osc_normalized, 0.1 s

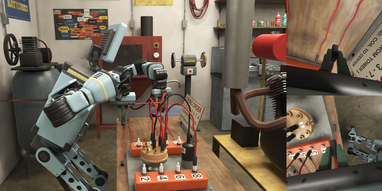R 339 -375 1041, -3 12 -99, -99 -16 1, 14. L 530 38 979, 10 -9 -99, 93 35 6, 15. Base. Camera 507 -1519 1407, -6 97 -22, 100 6 -1

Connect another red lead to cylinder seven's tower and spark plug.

[0.008, -0.080, 0.008, 0.103, 0.005, -0.003, 1.00, 0.024, -0.141, 0.008, -0.098, -0.025, 0.019, 0.99, 0.000, 0.000, 0.000]
